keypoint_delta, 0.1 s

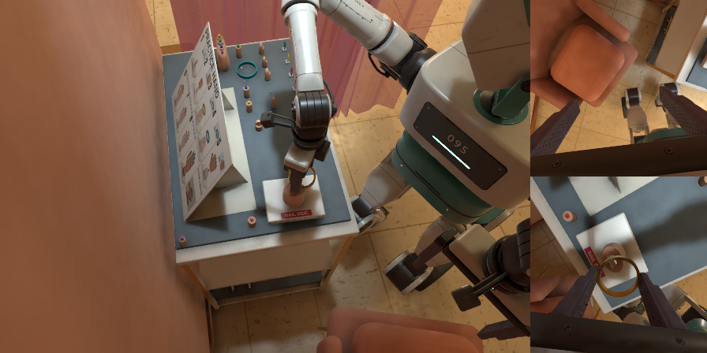R 77 832 432, 0 100 1, 43 -1 90, 64. L 299 665 123, 0 100 0, -60 0 80, 128. Base. Camera 1742, -1 89 46, 100 1 0

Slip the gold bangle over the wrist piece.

R487521494506499510495500487 L500500500500500500501500500 B500500500
